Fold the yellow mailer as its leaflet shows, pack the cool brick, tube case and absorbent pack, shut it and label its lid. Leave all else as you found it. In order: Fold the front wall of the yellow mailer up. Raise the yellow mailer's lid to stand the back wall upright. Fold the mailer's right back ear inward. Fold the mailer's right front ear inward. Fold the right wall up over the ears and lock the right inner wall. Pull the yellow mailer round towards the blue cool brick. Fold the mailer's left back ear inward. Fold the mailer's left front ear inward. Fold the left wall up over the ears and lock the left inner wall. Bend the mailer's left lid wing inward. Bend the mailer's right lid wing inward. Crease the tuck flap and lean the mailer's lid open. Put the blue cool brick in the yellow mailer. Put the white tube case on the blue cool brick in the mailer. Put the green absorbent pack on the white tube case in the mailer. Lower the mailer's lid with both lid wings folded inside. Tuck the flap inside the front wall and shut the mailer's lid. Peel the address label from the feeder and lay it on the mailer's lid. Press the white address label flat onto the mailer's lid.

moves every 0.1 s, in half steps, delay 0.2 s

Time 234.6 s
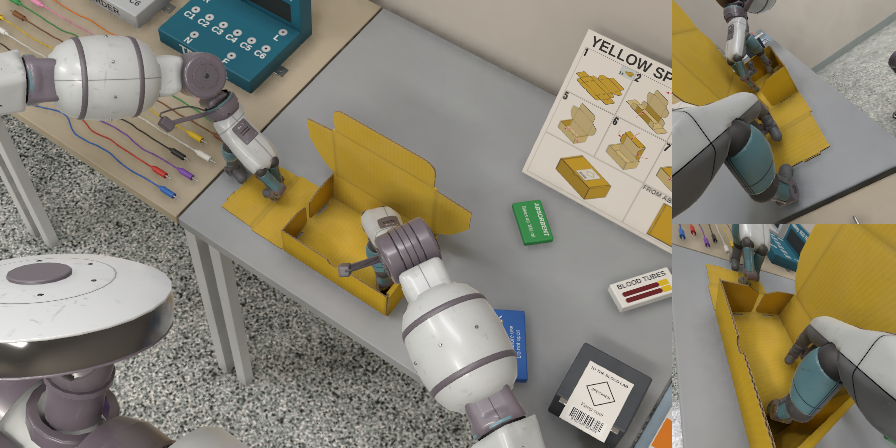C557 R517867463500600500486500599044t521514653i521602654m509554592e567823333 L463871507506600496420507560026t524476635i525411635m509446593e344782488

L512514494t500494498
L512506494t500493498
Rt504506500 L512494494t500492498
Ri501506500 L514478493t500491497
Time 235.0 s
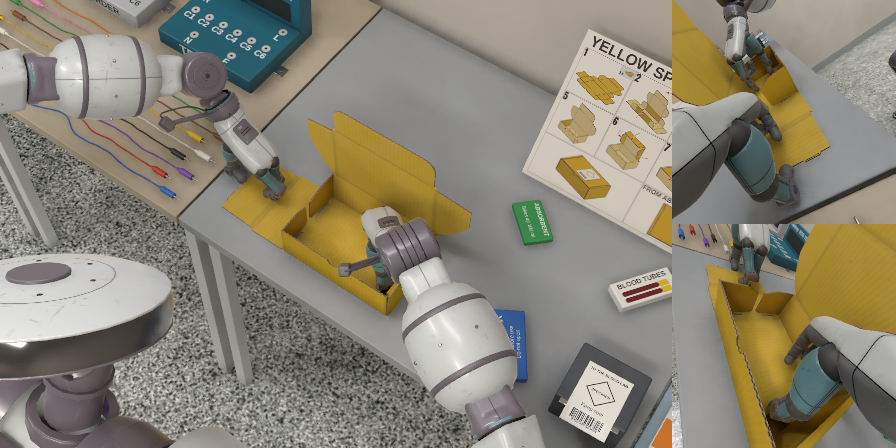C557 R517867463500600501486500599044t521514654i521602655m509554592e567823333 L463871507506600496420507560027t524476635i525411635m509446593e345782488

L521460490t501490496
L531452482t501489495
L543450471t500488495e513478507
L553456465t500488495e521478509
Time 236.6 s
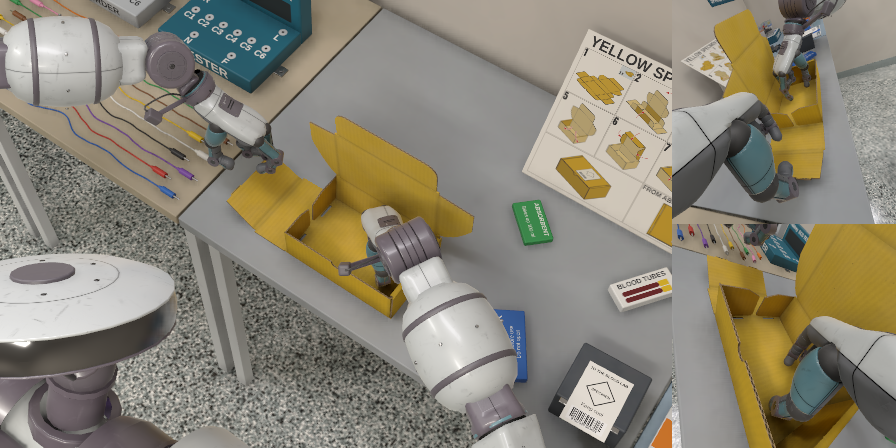C557 R517867464500600501486499599036t521519653i521598654m509554582e567824333 L459847501505599488402507517023t524472633i525411635m509446593e329768484

Rm500500504 L461494510492460500500
Rt500496500i500503500m500500505 L470498508492468500500
Rt500496501
Rm500500503
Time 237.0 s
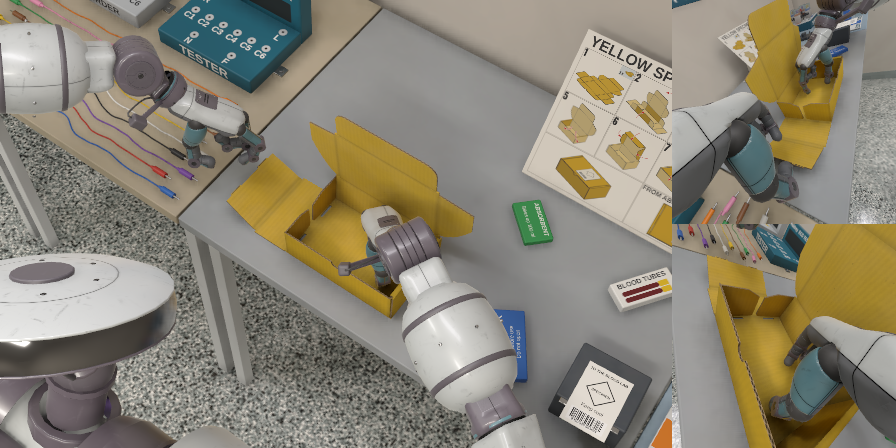C557 R517867464500600501486499599037t521519652i521598654m509554586e567824333 L450844502509598484401507488023t524472633i525411635m509446593e315766476

Ri500503501m500500502
Rm500500502 L503504505
Rm500500502 L501504504500500500500
hold
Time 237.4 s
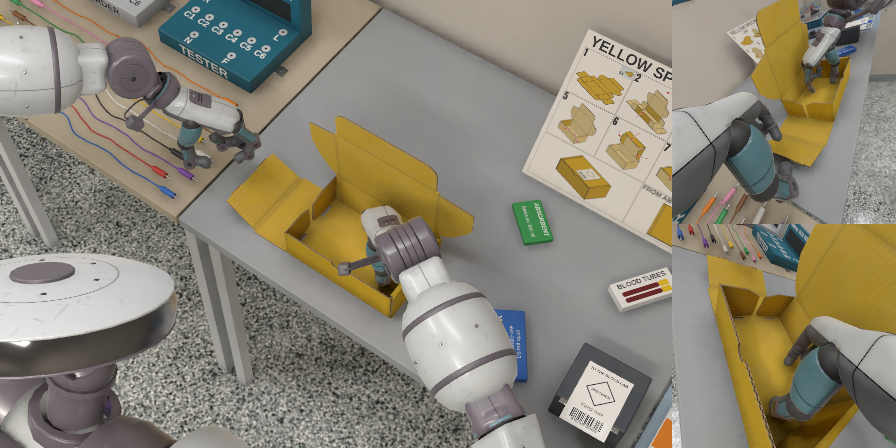C557 R517867464500600501486499599037t521519653i521597654m509554589e567824333 L450844502509598484401507486023t524472633i525411635m509446593e314766476

L503504503t500501502i500499503
Lt500506510i498490512
Lt501520518i496475518
Lt501533517i497468514
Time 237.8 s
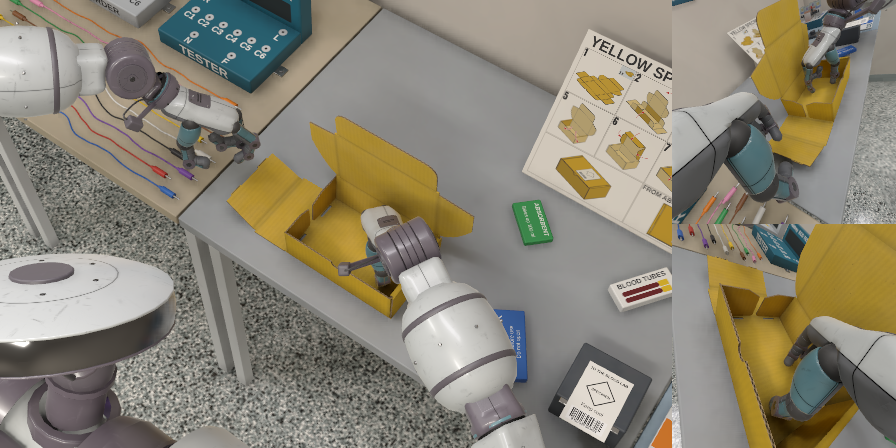C557 R517867464500600501486499599037t521519653i521598654m509554591e567824333 L450844502509598484401507486025t524473634i525410637m509446593e314766476

Lt500530509i499475505
Lt498520501
Lt497508499i501495499
Lt497505499i500496499
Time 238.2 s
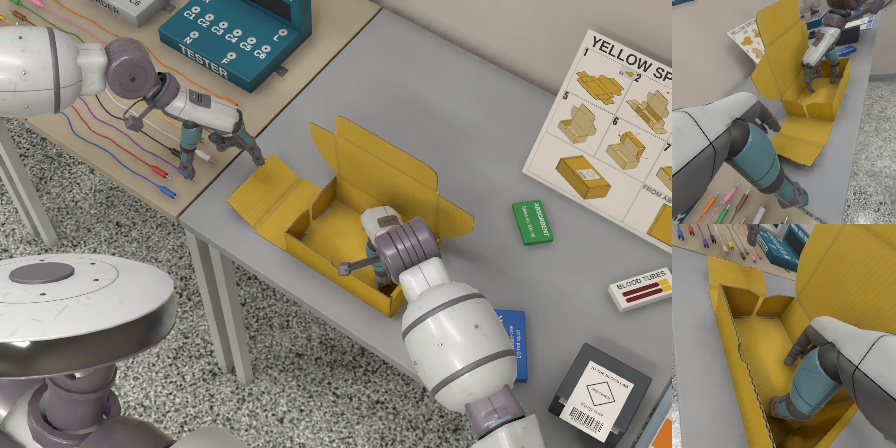C557 R517867464500600501486499599037t521519653i521598654m509554591e567824333 L450844502509598484401507486080t524510653i521374654m509446593e314766476

hold
Rm500500501
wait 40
L486518515489478512500t500492501i500510502
L470534526477458521500t500489501i500514502e500488500
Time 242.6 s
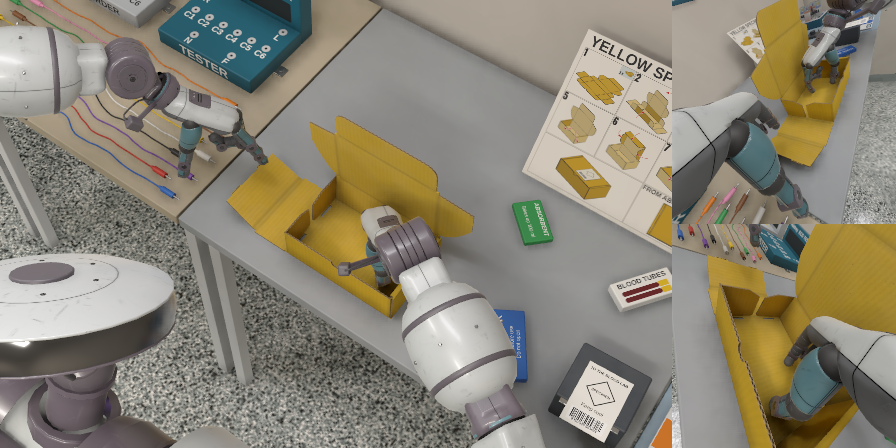C557 R517867464500600501486499599037t521519653i521598654m509554592e567824333 L450844502509598484401507486085t522514652i521370653m509446593e314766476

L463552529472448524500t500487501i500515501
L468562524475454521500t500489500i500511500
L483572513483470513500t500489500i500510500
L499572504t500489500i500510500
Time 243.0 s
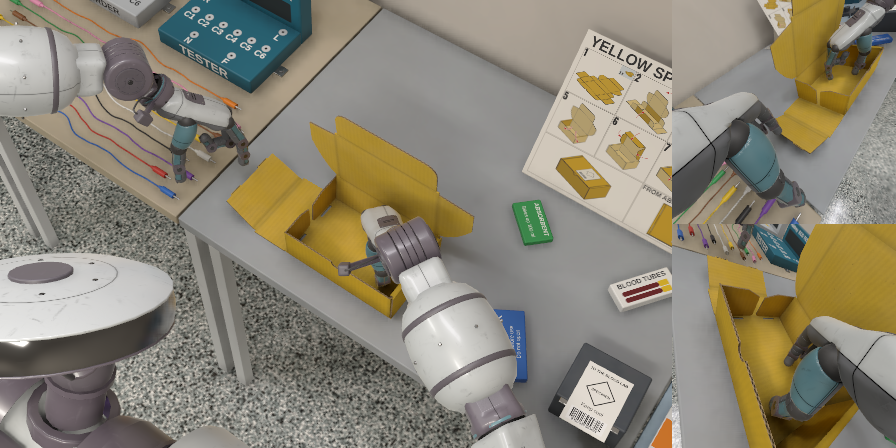C557 R517867464500600501486499599037t521519653i521598654m509554592e567823333 L443853506503595469410489457062t522499653i522388654m509446593e314765476

L513558495t500494500i500506500
L523536489t500495500i500505500
L533518481503500497500t500496500e516500510
L541508474506500493500t500496500e516496510
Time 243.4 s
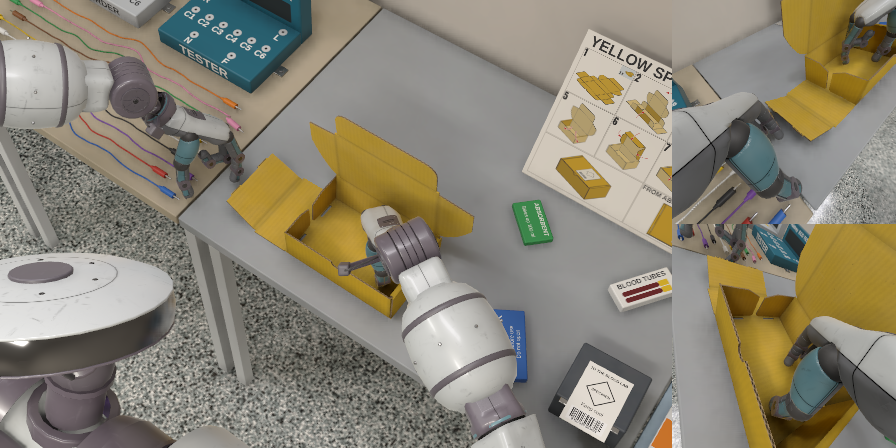C557 R517867464500600501486499599037t521519653i521597654m509554592e567823333 L444863505503594466413486453048t522490653i522397654m509446593e318769478

L549492472513500480500t500497500i500504500m500500499
L556476469517504471500t500492500i501508500m500500497
L553468473517520471500t499499500i500499500m500500501
L549464480515538477500t500501500i500496500m500500501
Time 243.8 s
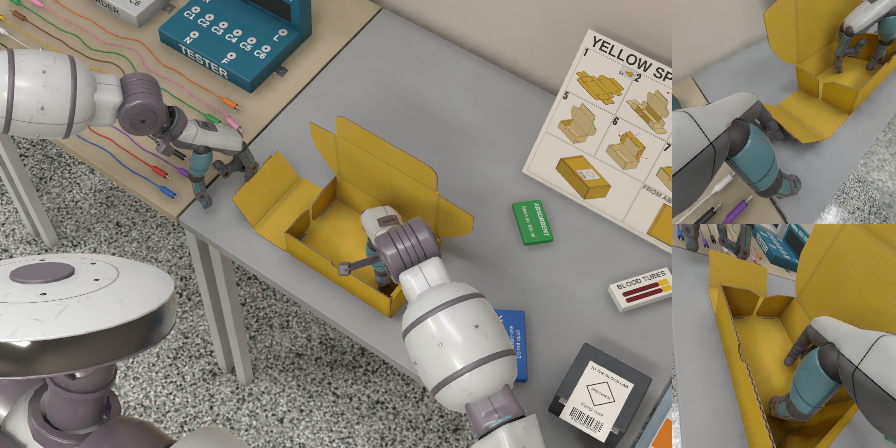C557 R517867464500600501486499599037t521519653i521597654m509554592e567824333 L453862499514595473412500453040t522484653i521403655m509446592e318769478

L541470493514546483500t500503500i500493500e511522505
L533480501514548483500i500495500
L526486504512548482500
L526490504513550480500
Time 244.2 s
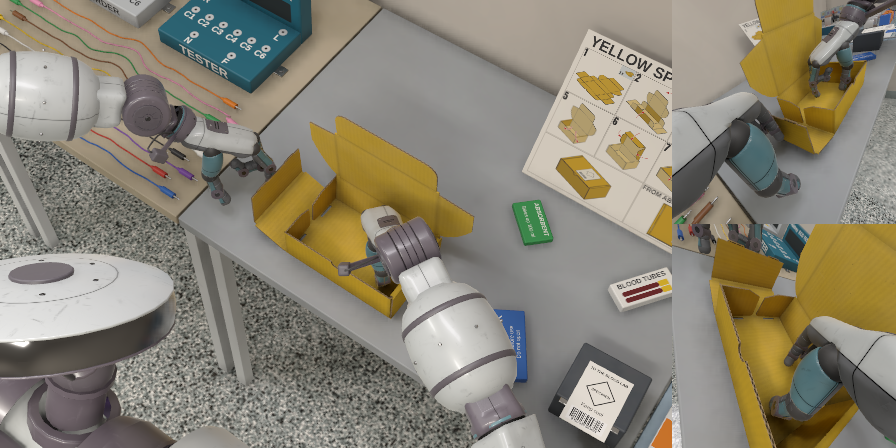C557 R517867464500600501486499599037t521519653i521597655m509554592e567823333 L461855496521596479403517481042t522485653i521399655m509446593e320772479

L530490505513552478500
L536492502515556481500
L545492500514558485500
L553492493515558487500i501496500e579528532
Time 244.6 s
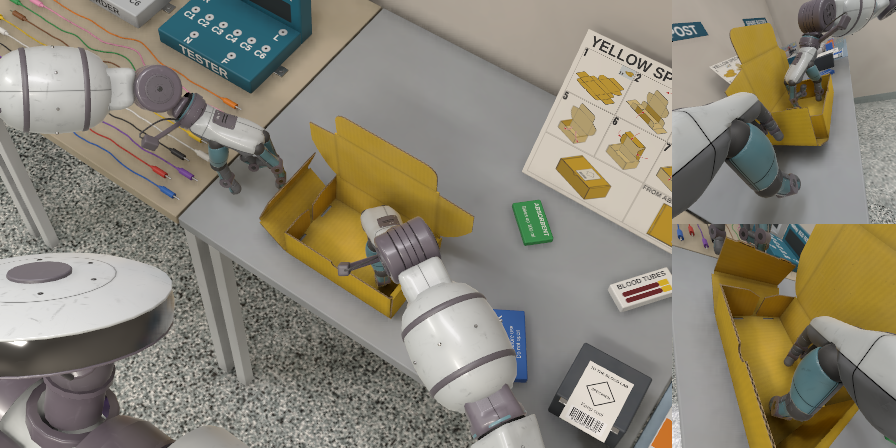C557 R517867464500600501486499599037t521519653i521597654m509554592e567823333 L467851497527594481406530517042t522485653i521399654m509446593e325781481

L558494486513554489500e581522530
L565500476510540492500e576520525
L569508466507526497500i501499500e569518520
L564520461504512501500e558514515
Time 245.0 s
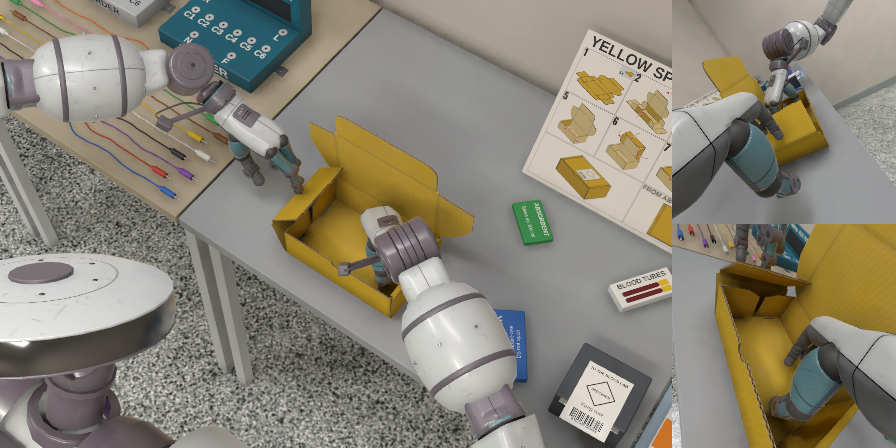C557 R517867464500600501486499599037t521519653i521598654m509554592e567824333 L476849494529594480420535549044t522485653i521396654m509446593e336785485

L555528465502506502500i501502501e548508513
L533524479i500501501e527506506
L515516495
Li499502500
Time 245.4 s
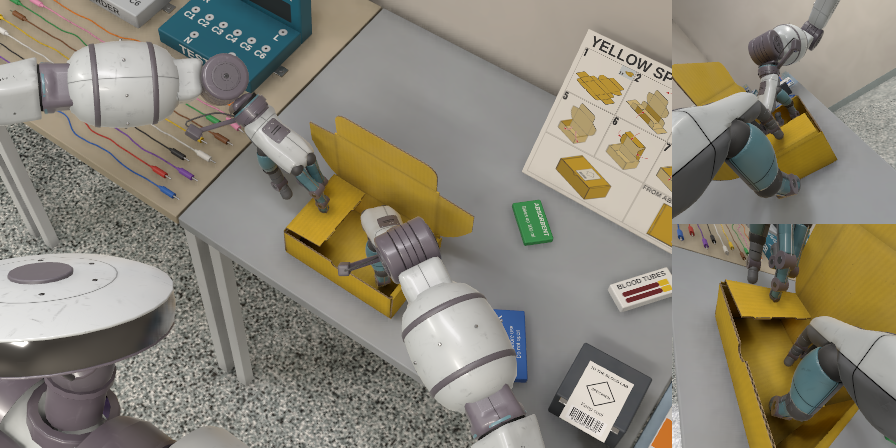C557 R517867464500600501486499599037t521519653i521598654m509554592e567823333 L488852486528594479425535556044t522485653i522397655m509446593e349788488

Li499502500
hold
L502512502t500497500i500502500
L496522499498498500500t500493500i500506500
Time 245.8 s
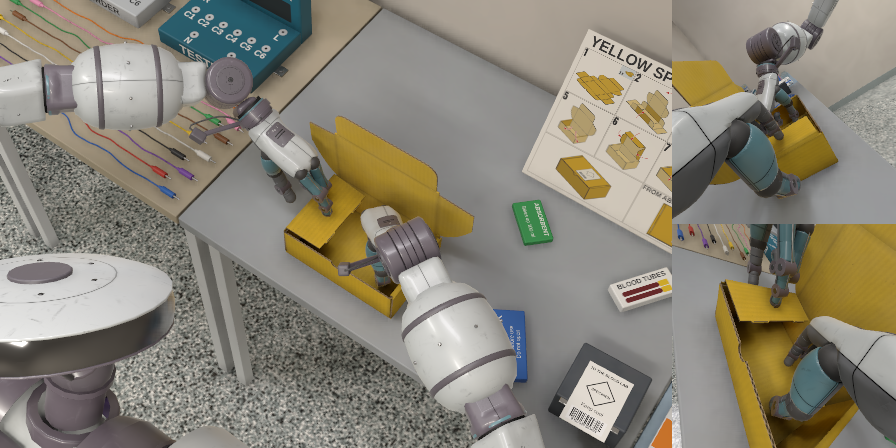C557 R517867464500600501486499599037t521519653i521598654m509554592e567823333 L488852486528594479425535557043t521485653i521398655m509446593e349788488

L494530499497498497500t500490500i500509500
L494534501497500497500t500489500i500499500
L497532503t500490500
L499528506t500499499i501507499m500500499
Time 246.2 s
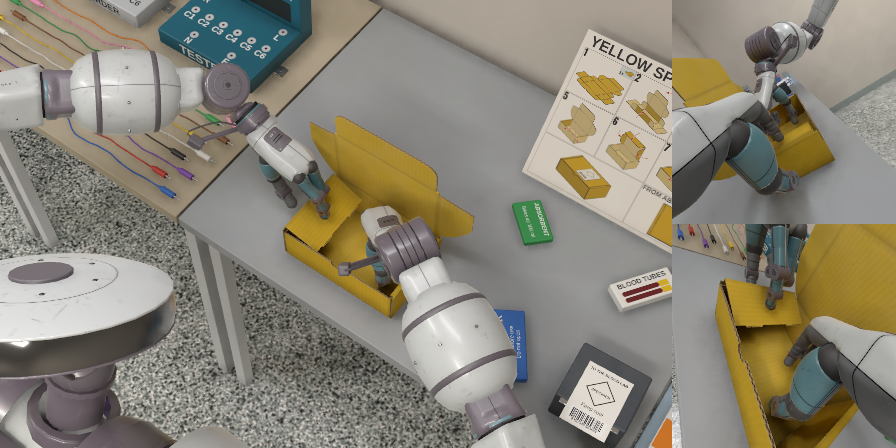C557 R517867464500600501486499599037t521519653i521598655m509554592e567823333 L487855485530593478425537555033t522478653i521402655m509446593e348790488

L501528504m500500498
L503528503502500502500t500502499i501511499m500500497
L504532501503500505500t500499500i501508500m500500498e509498504
L504538501504500509500i501507500
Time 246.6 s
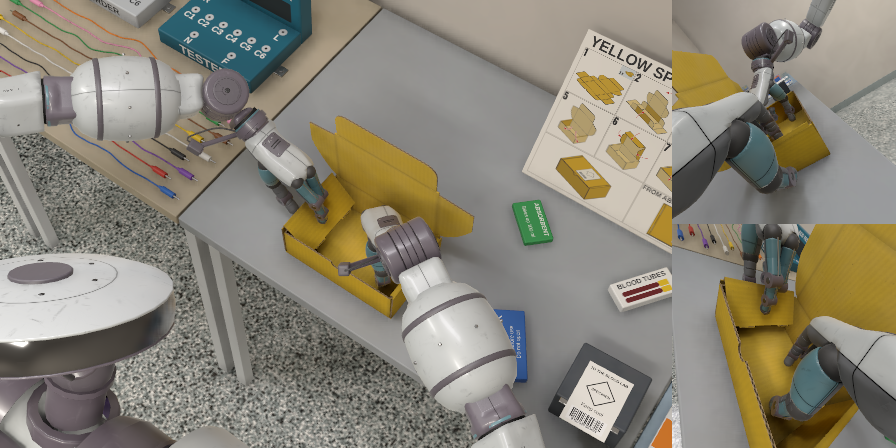C557 R517867464500600501486499599037t521519653i521598655m509554592e567823333 L487858485530593478426538556029t522474652i521403654m509445590e348793487

L506542499505500513500m500501500
L506546499507500516500
L504548499507500516500t500497500i500506500
L504550501505500515500
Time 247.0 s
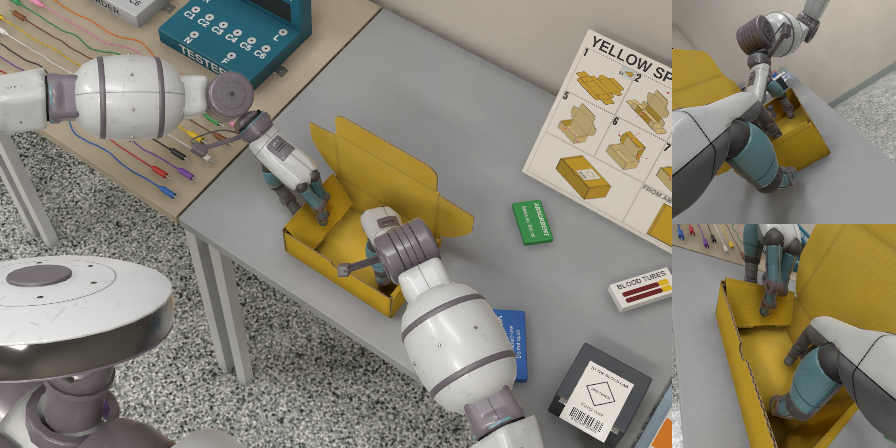C557 R517867464500600501486499599036t521520653i521599655m509554592e567824333 L488859485526595483424531557026t522473653i522408654m509444583e351790488

L502550500501500513500t500497500i501505500
L500552502500500510500t500496500i501505499
L500550502t500496500i501505499
L500550502496500507500
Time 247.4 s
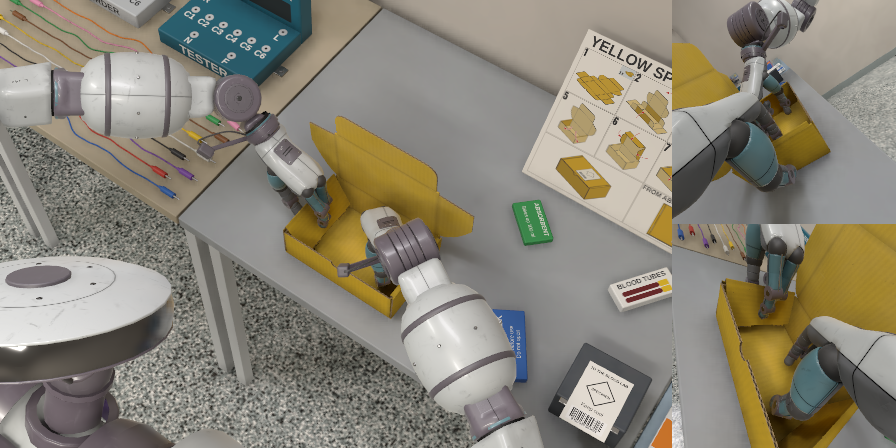C557 R517867463500600501486499599036t521521653i521599655m509554592e567824333 L489859485521597488423525558021t522470653i522412655m509444580e352788489

L497550503t500498500i500504500
Lt500498500i500504500
Lt500497499i501506499m500501508
Lt499503500i500500501m499501513
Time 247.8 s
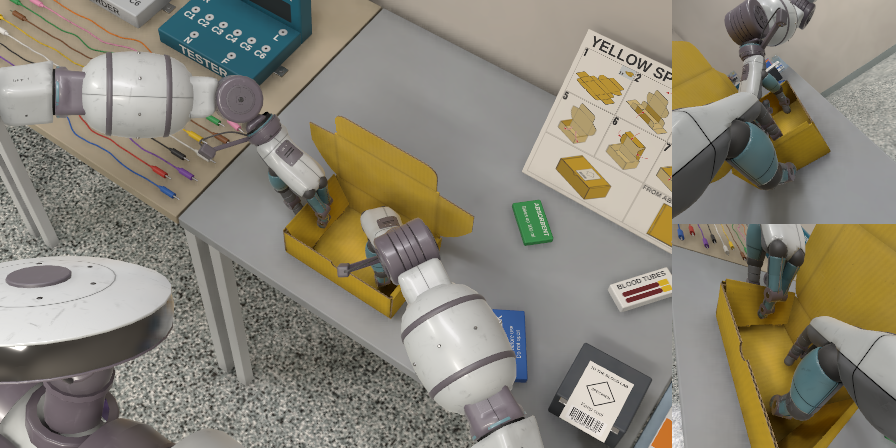C557 R517867463500600501486499599036t521521653i521599655m509554592e567824333 L489860484520597489422523559016t522466653i522415654m509445580e353787490

Lm499501515
Lt500502501i500498500
L497554503498500510500t500497501m500500512
L497558503499500512500
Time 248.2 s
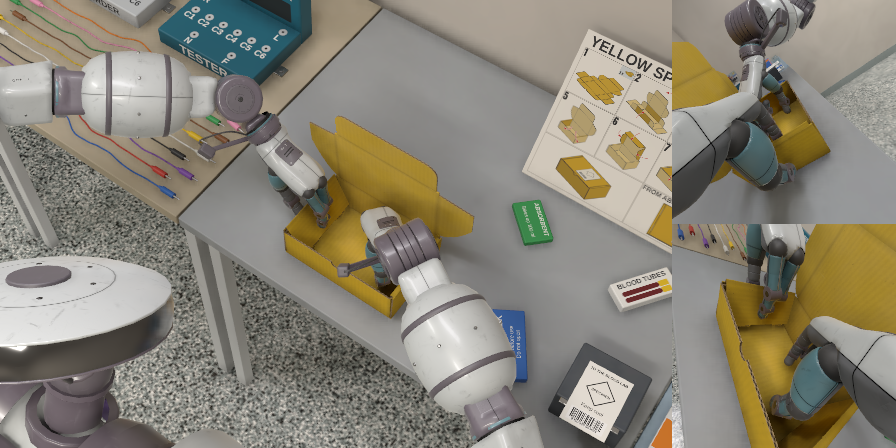C557 R517867463500600501486499599036t521521653i521599655m509554592e567824333 L489859485520597489422523559019t521468653i522413655m508445582e353787490

L497560503501500515500t500498499i500507499m500500510
L497560503501500515500t501492497i502515497m500500508
Lt501483495i503523495m500501505
Lt502479493i504525492m500500503
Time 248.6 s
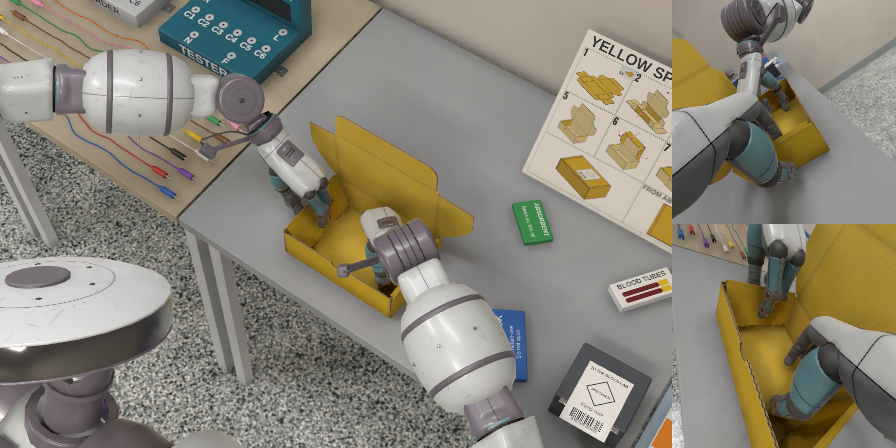C557 R517867463500600501486499599036t521521653i521599655m509554592e566824333 L489859485516598493421517559012t522463652i523416654m509445581e354785490

Lm500500502
Lt501486496i502516495m500501502
Lt501487497i502514496m500502502
Lt501489497i502512496m500502501
